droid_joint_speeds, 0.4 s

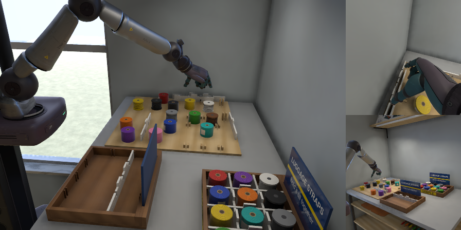R joints -7 44 20 77 -14 15 43, 696 291 89, 4 52 -85, 100 -8 0, 68, tips 15 -10 124, 16 104 124, 6 44 74, -10 40 66, -21 39 59. Torso joints 598. Base. Camera 576 -857 455, 1 91 -41, 100 0 2

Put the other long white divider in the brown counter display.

[-0.06, 0.05, -0.04, -0.05, 0.00, -0.01, 0.03, 0.29, 0.000, 0.000, 0.000, 0.000, 0.000, 0.000, 0.000, 0.000, 0.000, 0.000, 0.000, 0.000, 0.000, 0.000, 0.000, 0.000, 0.000, 0.000, 0.000]
